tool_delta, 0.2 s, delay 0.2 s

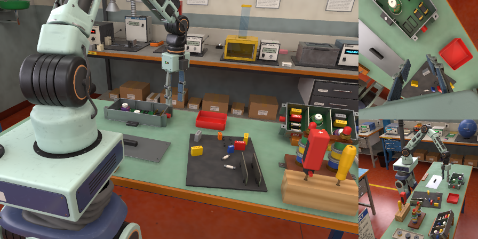R -6 401 985, 0 100 1, 69 0 73, 54. Base. Camera 555, 1 45 89, 100 -3 0

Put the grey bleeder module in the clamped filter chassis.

R406510508500499469500 B500500500
